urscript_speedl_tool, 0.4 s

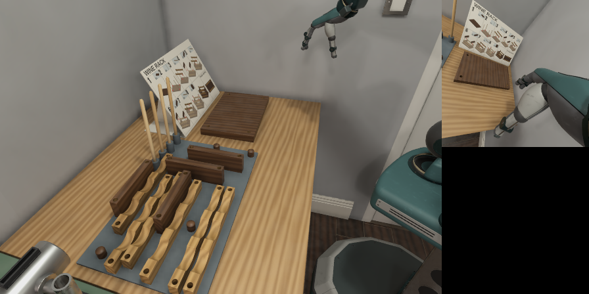R 319 313 948, 0 100 0, -62 0 79, 96, tips 15 -12 123, 21 106 124, 4 106 125. Base. Camera 1403, -2 60 80, 100 3 0

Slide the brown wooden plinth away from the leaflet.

speedl(in_tool([0.016, 0.030, 0.020, -0.03, 0.01, -0.04]), a=5)
rq_move(0)
set_thumb([0.000, 0.005, 0.002])
set_index([0.000, -0.005, 0.002])
set_middle([0.000, -0.005, 0.000])
set_base([0.000, 0.000, 0.000])
